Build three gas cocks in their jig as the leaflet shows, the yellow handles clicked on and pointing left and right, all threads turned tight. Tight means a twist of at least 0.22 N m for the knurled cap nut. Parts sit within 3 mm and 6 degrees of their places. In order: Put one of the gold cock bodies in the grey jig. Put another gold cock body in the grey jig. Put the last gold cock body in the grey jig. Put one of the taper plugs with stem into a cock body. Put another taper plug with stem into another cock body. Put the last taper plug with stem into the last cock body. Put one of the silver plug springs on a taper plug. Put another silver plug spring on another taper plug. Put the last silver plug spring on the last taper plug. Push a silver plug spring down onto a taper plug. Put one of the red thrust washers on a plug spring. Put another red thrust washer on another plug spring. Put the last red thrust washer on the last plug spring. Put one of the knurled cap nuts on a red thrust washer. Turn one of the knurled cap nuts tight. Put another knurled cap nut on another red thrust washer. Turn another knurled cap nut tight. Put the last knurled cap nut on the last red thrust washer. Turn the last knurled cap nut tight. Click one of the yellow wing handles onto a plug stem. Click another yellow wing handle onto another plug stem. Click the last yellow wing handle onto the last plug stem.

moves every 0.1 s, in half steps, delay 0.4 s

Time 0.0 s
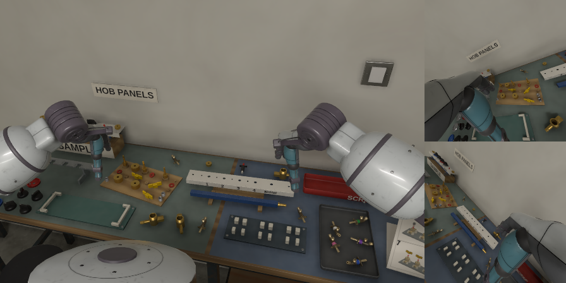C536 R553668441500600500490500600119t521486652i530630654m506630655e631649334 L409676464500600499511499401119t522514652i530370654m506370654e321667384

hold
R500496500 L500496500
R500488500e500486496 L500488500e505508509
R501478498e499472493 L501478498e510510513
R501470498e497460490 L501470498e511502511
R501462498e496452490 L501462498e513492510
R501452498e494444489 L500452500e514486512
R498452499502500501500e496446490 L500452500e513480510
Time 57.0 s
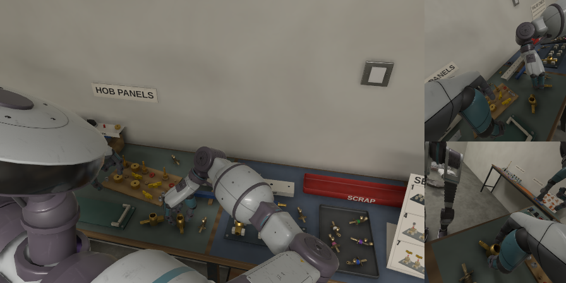C536 R468736454498600500403498474013t522534653i523581655m509554593e552684372 L410696466512599503435510424040t522483653i522401655m509446593e300575417

Rm500500496
Rm500500496
hold
R500498500m500500496
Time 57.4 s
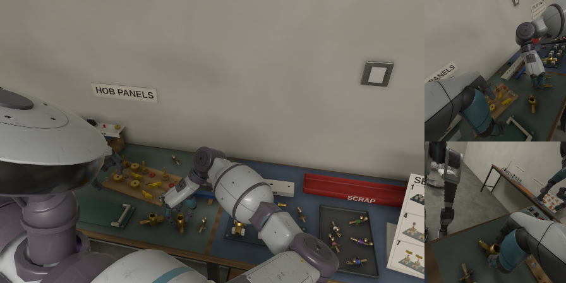C536 R468736454498600500403498474011t522535653i523579654m509554587e552684372 L410696466512599503435510424040t522483653i522401655m509446593e300575417

R500494500
R500484500
R500460500m500501498
R503434499500504500500e516470509
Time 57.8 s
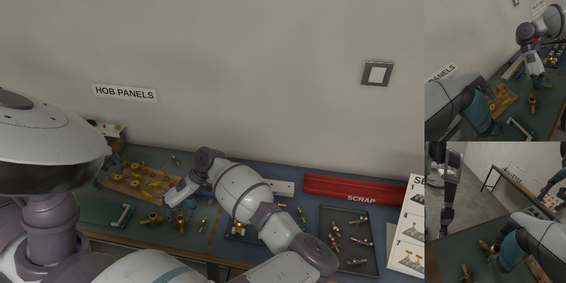C536 R468736454498600500403498474011t522535653i523579654m509554583e552684372 L410696466512599503435510424040t522483653i522401655m509446593e300575417

R512408496498516499500e534460497
R526402494498536499500
R547428491500564500500
R561460488500584500500
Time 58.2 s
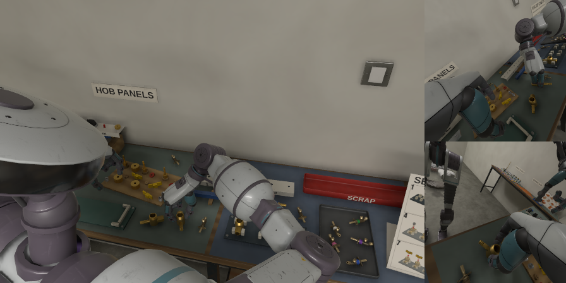C536 R468731455498600500403498474011t522535653i523579654m509555580e553682372 L410696466512599503435510424040t522483653i522401655m509446593e300575417

R569486485500592500500
R568496487502592501500
R564502485502592501500
R564500487502594501500
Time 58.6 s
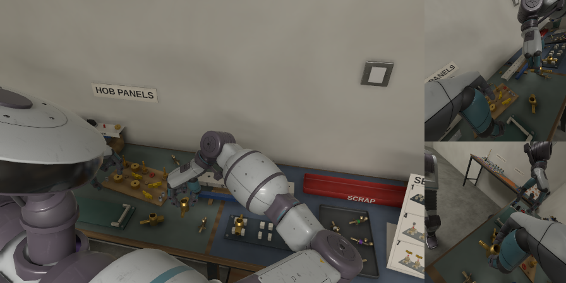C536 R475714454499600500400499508011t522535653i523579654m509555579e562676367 L410696466512599503435510424040t522483653i522401655m509446593e300575417

R564500487502594501500
R565502488500594500500
R567502489501594498500
R567502491501594498500
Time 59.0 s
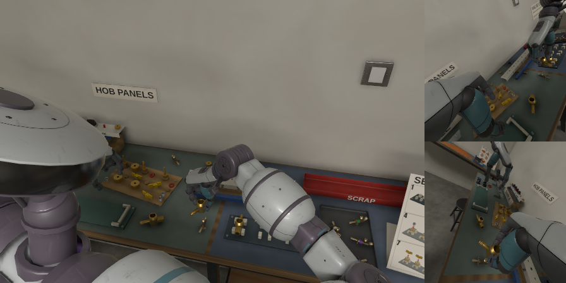C536 R489713451499600501426499568011t522535653i523579654m509555579e575677347 L410696466512599503435510424040t522483653i522401655m509446593e300575417

R567500491502594496500
R565502490500594496500
R565502490499594497500e471532518
R565502490499594497500e466528529
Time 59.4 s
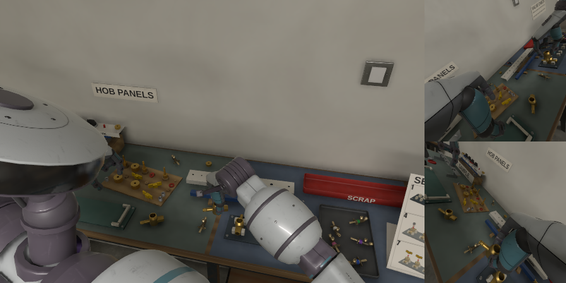C536 R503713449499600501485498599011t522535653i523579654m509555579e578682334 L410696466512599503435510424040t522483653i522401655m509446593e300575417

R567500491498594495500e463528539
R560502490497586497500e459526542
R542502491497564497500e471516534
R528502496497542497500e499486530
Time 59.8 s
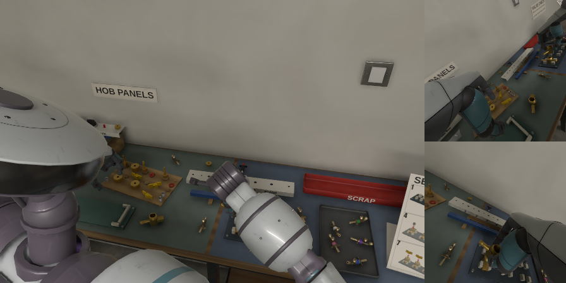C536 R517713446499600502549499587011t522535653i523579654m509555579e573690333 L410696466512599503435510424040t522483653i522401655m509446593e300575417

R519502497497530497500e534436533
R519502497497528497500e560392538
R521498496497528497500e560378538
R524502495498530499500e547390534
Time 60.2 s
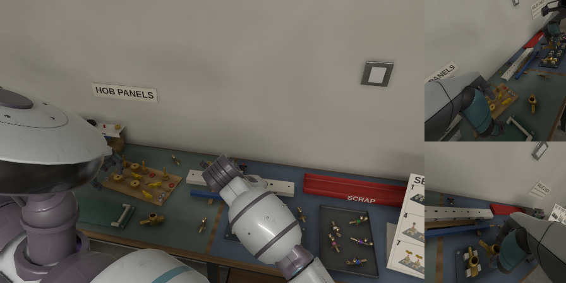C536 R528713445500600502587499549011t522535653i523579654m509555579e566695339 L410696466511599503435510424040t522483653i522401655m509446593e300575417

R531510493497542501500e535388540
R542522493497558501500e526386547
R546530493497562501500e513400547
R535542495497548501500e505432535
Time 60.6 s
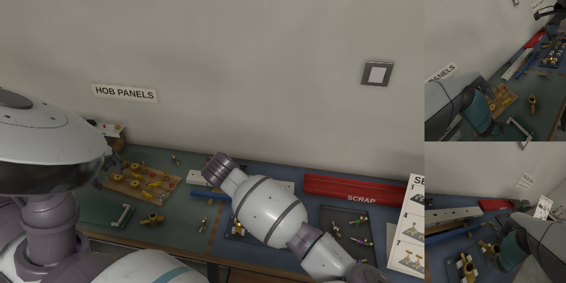C536 R532713444503600501595497531011t522535653i523579654m509555579e575677346 L410696466511599503435510424040t522483653i522401655m509446593e300575417

R520548498498528499500e498458525
R507538499500512500500e498474516
R501520498e500480511
R499508497e501482507
